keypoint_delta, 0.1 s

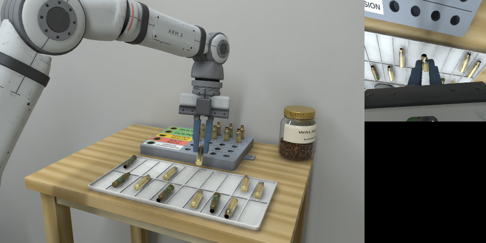R 43 284 734, -9 98 -19, 99 6 -16, 12. Camera 355, 0 29 96, 100 0 0

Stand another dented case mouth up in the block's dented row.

R506486501508504539499504543
